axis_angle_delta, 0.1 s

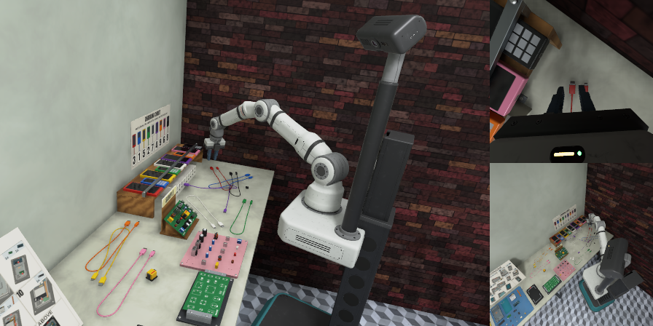R 771 -271 867, 17 -11 -98, -55 -83 0, 28. Base. Camera -156 1207 1549, 40 -84 -37, -87 -47 12

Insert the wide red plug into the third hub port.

position: -0.1 0.2 -0.4; rotation: 0.00 0.01 -1.00 1.0
base: 0.0 0.0 0.0
